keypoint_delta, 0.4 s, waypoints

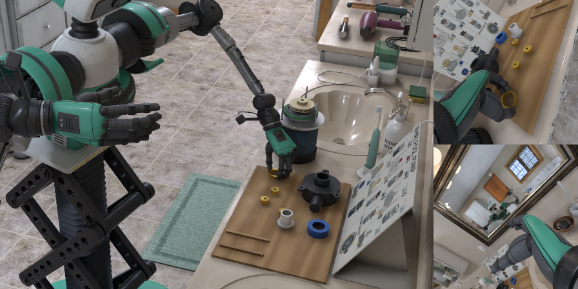R -128 492 963, 74 4 67, 67 -6 -74, 96, tips 15 -12 123, 21 106 124, 4 106 125, -13 107 122, -28 104 102. L 223 1053 1607, 1 100 -1, -54 2 84, 38, tips 15 -14 124, 23 -67 125, 6 -68 125, -10 -40 62, -21 -40 56. Base. Camera 1077, 2 51 86, 100 -4 0

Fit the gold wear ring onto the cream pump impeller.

R501500500 L500462500510500486494500511t501489499i500505499m499505499r500499496l500499497 B500500500
